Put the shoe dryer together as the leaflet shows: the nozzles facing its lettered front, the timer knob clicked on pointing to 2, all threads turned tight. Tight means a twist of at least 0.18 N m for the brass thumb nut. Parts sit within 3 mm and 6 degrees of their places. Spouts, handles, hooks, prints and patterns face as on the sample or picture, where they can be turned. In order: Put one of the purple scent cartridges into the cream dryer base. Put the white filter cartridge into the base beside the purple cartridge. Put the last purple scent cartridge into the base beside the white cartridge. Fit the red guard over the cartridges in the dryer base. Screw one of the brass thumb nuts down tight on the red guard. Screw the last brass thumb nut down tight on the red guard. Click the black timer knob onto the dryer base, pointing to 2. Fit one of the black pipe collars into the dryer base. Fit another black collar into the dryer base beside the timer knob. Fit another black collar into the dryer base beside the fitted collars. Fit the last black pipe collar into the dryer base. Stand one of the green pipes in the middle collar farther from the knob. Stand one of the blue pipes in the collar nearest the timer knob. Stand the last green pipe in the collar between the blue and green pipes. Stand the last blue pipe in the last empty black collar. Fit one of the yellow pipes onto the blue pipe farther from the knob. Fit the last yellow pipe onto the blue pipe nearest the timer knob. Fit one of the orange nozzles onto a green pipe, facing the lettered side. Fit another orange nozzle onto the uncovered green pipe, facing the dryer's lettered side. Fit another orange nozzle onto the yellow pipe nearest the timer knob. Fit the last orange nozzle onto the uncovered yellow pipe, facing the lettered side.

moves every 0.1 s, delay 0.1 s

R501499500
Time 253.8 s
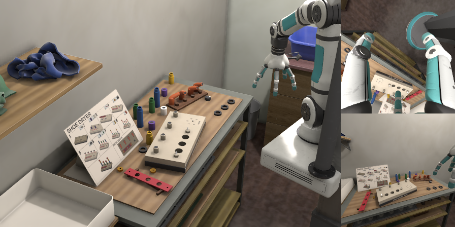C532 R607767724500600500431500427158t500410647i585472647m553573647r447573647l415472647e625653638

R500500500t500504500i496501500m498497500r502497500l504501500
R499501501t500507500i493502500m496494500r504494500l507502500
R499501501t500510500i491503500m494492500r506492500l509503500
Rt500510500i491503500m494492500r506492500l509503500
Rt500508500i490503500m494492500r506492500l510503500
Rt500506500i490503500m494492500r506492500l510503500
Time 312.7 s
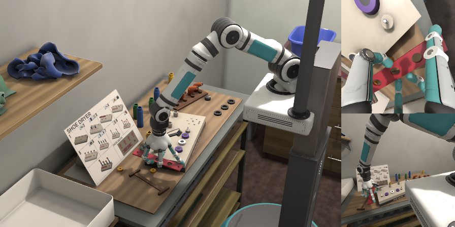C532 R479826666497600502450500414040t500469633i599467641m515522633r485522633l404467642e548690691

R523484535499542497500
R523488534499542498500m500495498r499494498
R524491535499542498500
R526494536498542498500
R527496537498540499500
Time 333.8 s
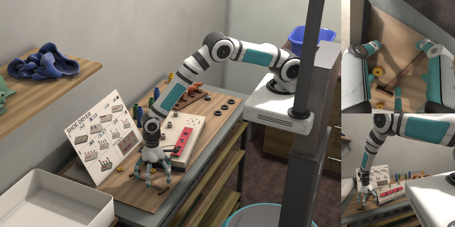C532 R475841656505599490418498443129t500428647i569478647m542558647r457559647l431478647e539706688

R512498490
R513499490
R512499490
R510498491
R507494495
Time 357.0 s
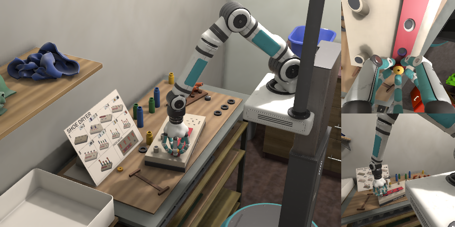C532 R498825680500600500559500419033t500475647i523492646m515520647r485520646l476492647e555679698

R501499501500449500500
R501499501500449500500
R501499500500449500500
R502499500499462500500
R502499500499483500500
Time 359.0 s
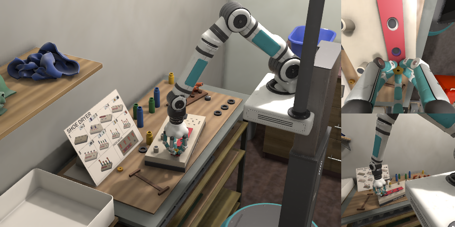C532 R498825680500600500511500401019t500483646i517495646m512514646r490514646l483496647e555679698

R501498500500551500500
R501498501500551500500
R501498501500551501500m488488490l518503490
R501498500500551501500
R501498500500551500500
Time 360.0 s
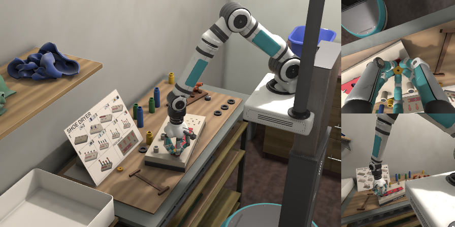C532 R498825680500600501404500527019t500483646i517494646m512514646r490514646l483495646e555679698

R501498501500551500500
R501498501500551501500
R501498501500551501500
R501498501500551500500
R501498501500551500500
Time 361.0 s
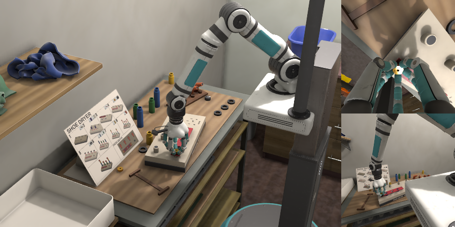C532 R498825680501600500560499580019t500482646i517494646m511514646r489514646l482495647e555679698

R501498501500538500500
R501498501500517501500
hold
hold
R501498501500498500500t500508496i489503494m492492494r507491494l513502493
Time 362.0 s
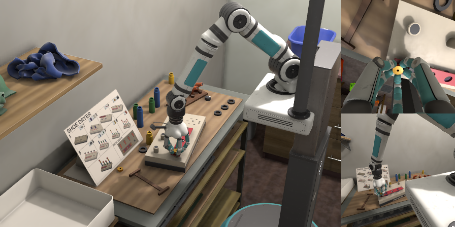C532 R498825680501600500579499562023t500481646i519494646m512515646r487516647l480494647e555679698

R502499501500450500500t500497500i503498500m502502500r499503500l497499500
R502499501500449500500t500497500i504498500m502503500r499503499l496499500
R502499501500449500500t500497500i502499500m502502500r499503499l497499500
R501499500500449500500m501502500l498499500
R501499500500449500500i501500500
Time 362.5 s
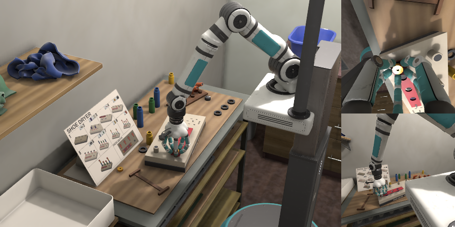C532 R498825680500600501496499600030t500477646i522492646m514518646r486518646l477493647e555679698

R501499501500449500500t500499500r500501501
R501499501500449500500t500499500
R501499500500449500500i501500501m500501500
R502499500500448499500
R502498501500448499500
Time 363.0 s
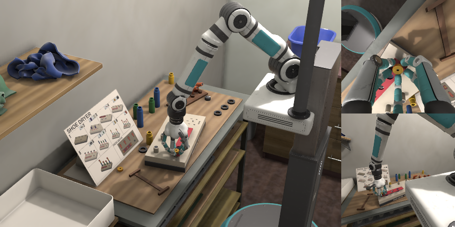C532 R498825680500600501415499552032t500476646i523492646m514519646r486520647l476493647e555679698

R501499501500449500500
R501499500500449500500
R501499500500449500500
R501499500500449500500
R501499501500449500500
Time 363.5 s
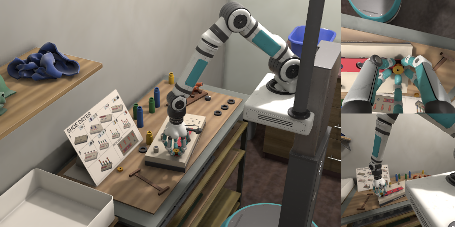C532 R498825680500600501409500458033t500476646i523492647m514520646r486520647l476493647e555679698

R501499501500449500500
R502499500500449500500
R502499500500449500500
R501498500500449500500
R501498501500449500500
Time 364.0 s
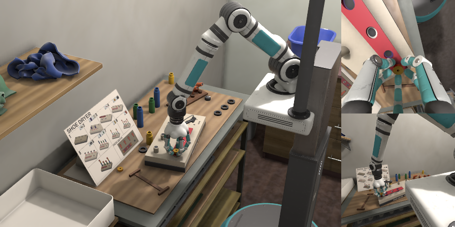C532 R498825680500600500484500401033t500476646i523492647m514520646r486520647l476493647e555679698

R501499501500448500500
R501499500500448500500
R501499500500449500500
R502499500500449500500
R502499501500449500500
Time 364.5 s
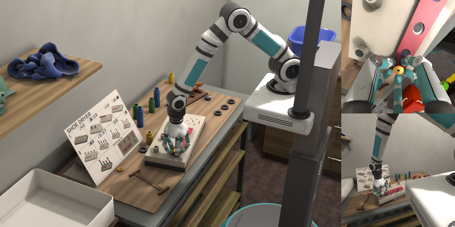C532 R498825680500600500574500432033t500476646i523492647m514520646r486520647l476493647e555679698

R501499501500449500500
R501499500500449500500
R501499500500462500500
R502499501500483500500
R502499501
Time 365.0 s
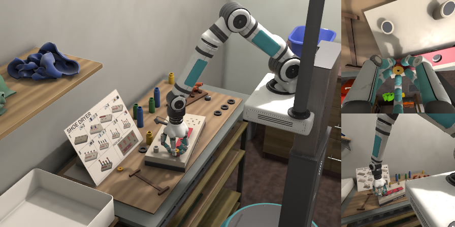C532 R498825680500600500600500509033t500476646i523492647m514520646r486520647l476493647e555679698

hold
Ri499501500l501500500
R501499500500502500500t500503500i496502500m498497500r502497500l504501500
R501499500500504500500t500504500i495502500m498496500r503496500l505501500
R501499500500508500500t500504500i494502500m497496500r503496500l506502500
R501499501500512500500t500504500i494502499m497496500r503495499l506502499
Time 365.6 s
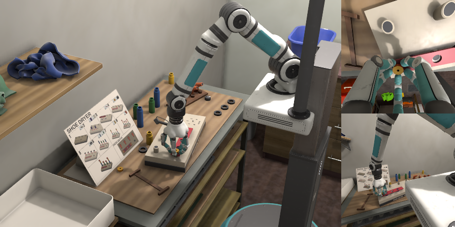C532 R498825680501600500600499507028t500478646i521494647m513518647r487518647l479493647e555679698

R502499501500524500500t500504500i496501499m497496500r503495499l503501499
R502499501500539501500t500504500i499500499m500500499r500499500l501500499
R501499500500548501500t500502499i495502497m497497498r503496498l506501497
R501499500500550500500t500506496i488505494m493492494r507491494l513503494
R501499500500551500500t500510493i483507490m489486491r510486490l518505490
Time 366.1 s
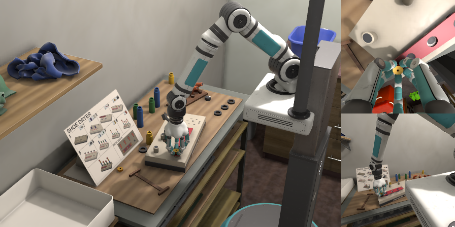C532 R498825680500600500588500452022t500482647i518494647m512515647r489516647l481495647e555679698

R501499501500551500500t500511494i482507490m489486491r510485490l519505490
R501498501500551501500l518505490
R501498500500551501500
R501498500500551500500m488487491
R501498501500551500500m488488491r509486491
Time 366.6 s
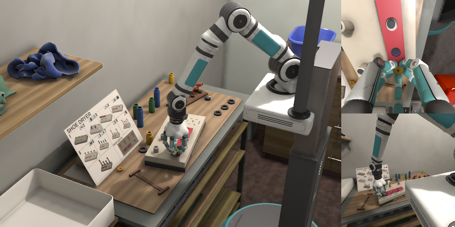C532 R498825680500600500509500400019t500483646i517495647m511514646r490515646l482495647e555679698

R501498501500551500500
R501498501500551501500
R501498501500551501500
R501498501500551500500
R501498501500551500500
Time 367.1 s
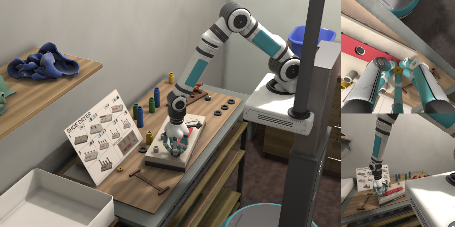C532 R498825680499600500423500436019t500483646i517495647m511514646r490515646l482495647e555679698

R501498501500551501500
R501498501500551501500
R501498501500550500500
R501498501500550500500
R501498501500551500500
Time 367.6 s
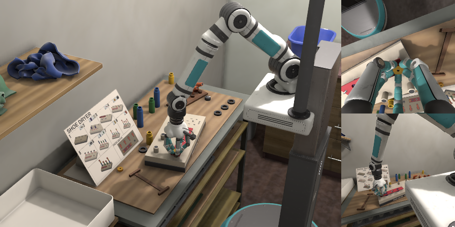C532 R498825680500600501404500528019t500483646i517495647m511514646r490515646l482495647e555679698

R501498501500551500500i482505489l518504490
R501498501500551500500
R501498501500551501500
R501498501500551501500
R501498501500551500500
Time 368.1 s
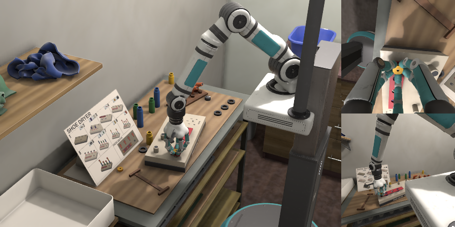C532 R498825680500600500469500595019t500482646i517494647m511514646r489514646l482495647e555679698

R501498501500551500500
R501498501500551500500
R501498501500551500500
R501498501500551500500i483505490m488489491
R501498500500544500500
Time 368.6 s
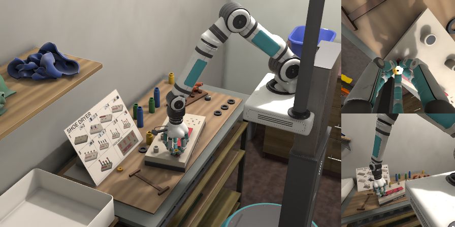C532 R498825680501600500562500579019t500482646i516494647m511514646r489514646l482495647e554679698

R501498500501525500500
hold
hold
hold
hold
hold
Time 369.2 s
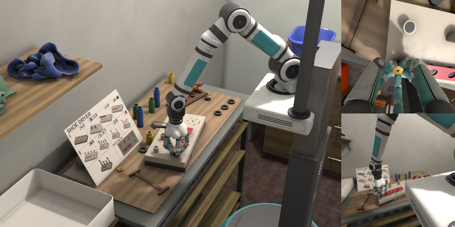C532 R498825680501600500588499547019t500483646i517495647m510514646r489514646l482495647e554680698

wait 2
R501497500500499501500t500507496i488503494m492492494r507491494l512503494
R501497500500497501500t500502499i497501499m498498499r502498499l503501499
R501498500500493500500t500499500i501500500m500501500r500501500l499500500
R501498501500486500500
R501498501500471500500t500499499i500499499m500500499r500500499
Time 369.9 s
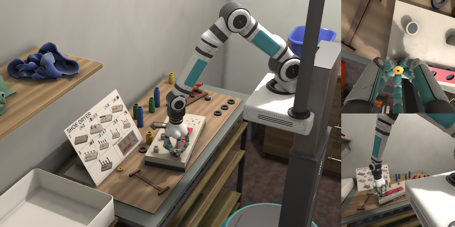C532 R498825680500600500584499555023t500481646i518495647m511516647r488516647l481494648e555679698

R502498500500457500500t500499499i500499499m501500499r500500499l499500499
R502499500500450500500t500496500i503498499m503502499r499503499l497499499
R501499501500449500500t500495501i505498500m504504500r499504500l495498500
R501499501500449500500m504504500r499504500l497498500
R502499501500449499500m502502500r499502500
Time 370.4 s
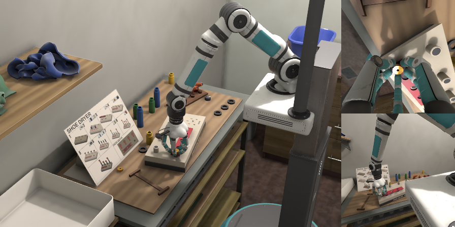C532 R498825680500600501514499599031t500477646i522493646m514519646r486519647l477493647e555679698

R502499501500449499500
R501499500500449500500
R501499500500448500500
R501499501500448500500
R501499501499449500500
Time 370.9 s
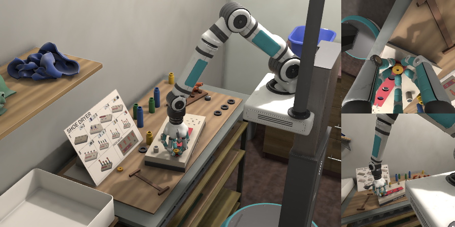C532 R498825680500600501425499566033t500476646i524492647m515520646r486520646l477492647e555679698

R502499500500449500500
R502499500500449500500
R501499500500449500500
R501499501500449500500
R501499501500449500500
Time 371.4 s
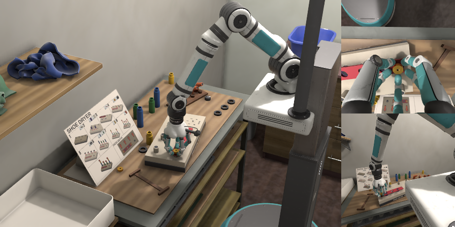C532 R498825680499600500403500475033t500476646i524492647m515520646r486520646l477492647e555679698

R501498501500449500500
R501498500500449500500
R501499500500449500500
R501499500500449500500
R501499500500449500500
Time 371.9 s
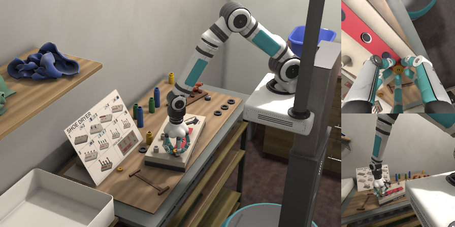C532 R498825680500600500466500406033t500476646i524492647m515520646r486520646l477492647e555679698

R502499500500449500500
R502499501500449500500
R501499501500449500500
R501499500500448500500
R502499500500448500500
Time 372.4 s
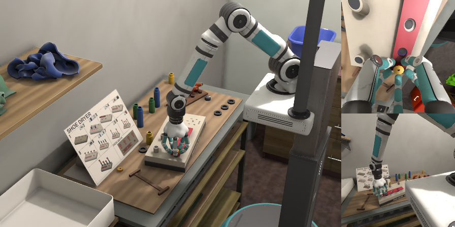C532 R498825680500600500559500420033t500476646i524492647m515520646r486520646l477492647e555679698

R502499501500449500500
R501499501500449500500
R501499500500449500500
R501499500500463500500
R501499501499484500500
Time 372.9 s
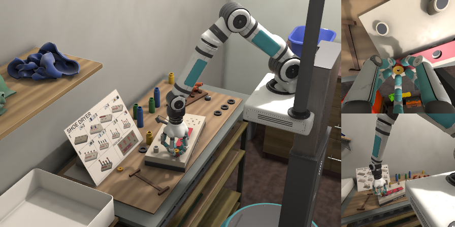C532 R498825680501600500600499502033t500476646i524492647m515520646r486520646l477492647e555679698

hold
hold
R502498500
hold
Rt500502500i498501500m499499501r501499500l502501500
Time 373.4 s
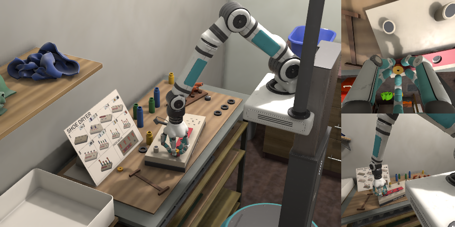C532 R498825680501600499600499509033t500476646i524492647m515520646r486520646l477492647e555679698

R501499500500502500500t500505500i495502500m498497501r503496500l505502500
R501499500500505500500m497497500
R501499501500510501500t500505500i495502500m496496500r503496500l505502500
R501499501500517501500t500505500i494502500m496495500r503496500l505502500
R502499501500532500500t500505500i494502500r500499500l501500500
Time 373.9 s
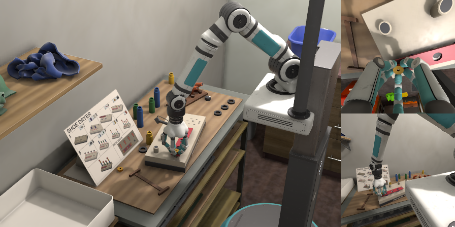C532 R498825680500600500600500497024t500482647i519494647m512517647r488517647l481494647e555679698

R502500500500545500500t500502499i496501498m498497498r502497498l504501498
R501500500500550500500t500506496i490504494m494492494r506491495l511503494
R501500500500551500500t500510493i484506489m490488490r509486491l517505490
R501499500500551500500t500512493i482507489m489486490r510485490l518505489
R501499500500551500500t500511494m489487491r509486491l518504490
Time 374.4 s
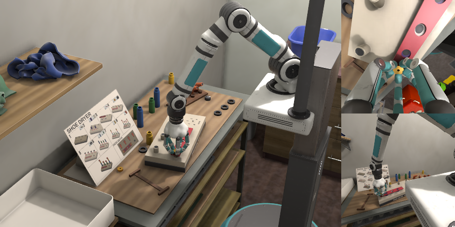C532 R498825680500600500563500422020t500483646i517494647m511515646r489515646l483495647e555679698

R501498500500551500500
R501498500500551500500
R501499500500551500500
R501498500500551501500
R500498500500551501500
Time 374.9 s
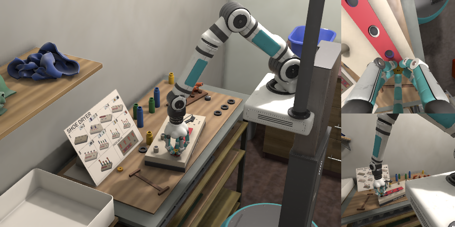C532 R498825680500600500471500404019t500483646i517494647m511515646r489515646l483495646e555679698

R500499500500551500500
R500498500500551500500
R500498500500551500500
R500499500500551501500
R500498501500551501500
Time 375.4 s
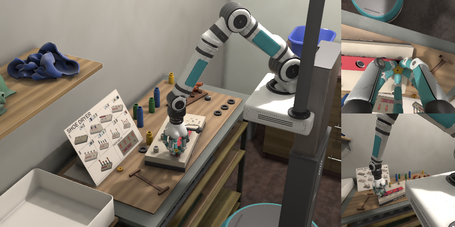C532 R498825680500600501404500471019t500483646i517494647m511514646r489514646l483495647e555679698

R500498501500551501500
R500499501500551500500m490488492r510488492l518503491
R500498501499551500500
R500498501500551501500
R500499501500551501500
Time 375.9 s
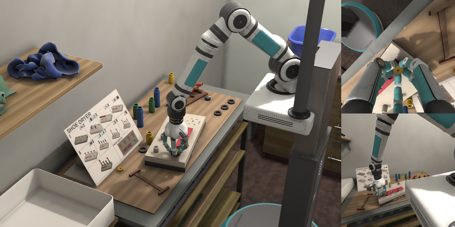C532 R498825680500600501422500563019t500483646i517494647m510514646r489514646l483494647e555679698

R501499501500551500500
R501498501500551500500
R501499501500551500500
R501499501500551501500
R501498501500551501500
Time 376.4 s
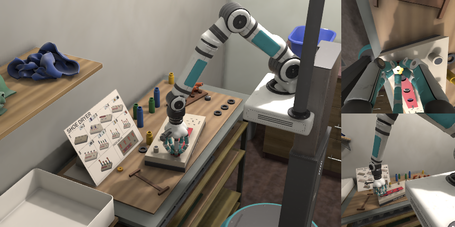C532 R498825680501600500508500600019t500483646i517494647m510514646r489515646l483494647e555679698

R501498501500551500500
R501499501500551500500
R501499501500551500500
R501498501500536500500
R501498501501515500500
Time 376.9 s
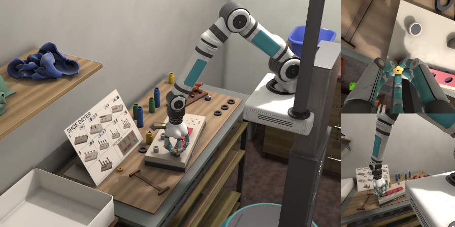C532 R498825680501600500586500552020t500483646i517494647m510515646r489515646l483494647e554679698

hold
hold
R501499501500498501500t500510495i485506491m491489493r510489493l517504491
R501499501500496501500t500505498i493503496m496495497r505495497l508502496
R502498501500492500500t500499500i500499500m501500500r500499500l500499500
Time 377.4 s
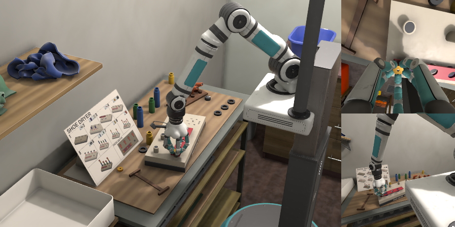C532 R498825680500600500588500547020t500483646i517494647m510515647r489515647l482494647e555679698

R502499501500486500500r500500499
R501499501500471500500i501500500m501500500r500501500l499500500
R501499500500456500500t500500499m501501499
R502499500500450500500t500498499i502499499r500502499l498500499
R502499501500449500500t500494500i505498500m503504500r499505499l494499499
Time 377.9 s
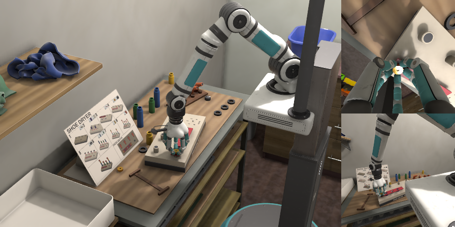C532 R498825680500600500552499586024t500481646i519494647m512516646r486516647l481493648e555679698

R501499501500448500500t500494500r498506499l495499499
R501499500500448500500i503499500r499503500l497499500
R501499500500449500500t500499500
R501499500500449500500
R502499501500449500500
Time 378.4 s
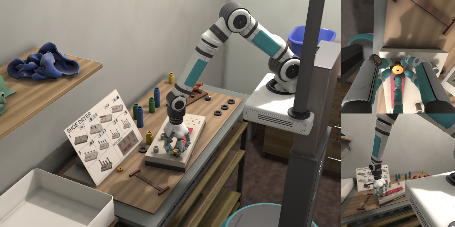C532 R498825680500600501457499590034t500475646i523492647m514520647r485520646l476492647e555679698

R502499501500449500500
R501499501500449500500
R501499500500449500500
R501499500500448500500
R501498500500448500500
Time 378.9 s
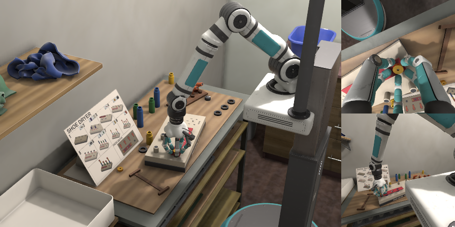C532 R498825680500600501401499515034t500475646i523492647m514520647r485520646l476492647e555679698

R501498501500449500500
R501499501500449500500
R501499500500449500500
R501499500500449500500
R501499500500449500500
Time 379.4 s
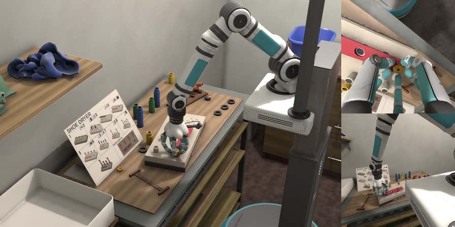C532 R498825680499600500433500426034t500475646i523492647m514520647r485520646l476492647e555679698

R501499500500449500500
R502499500500448500500
R502499501500448500500
R501499501500449500500
R501499501500449500500
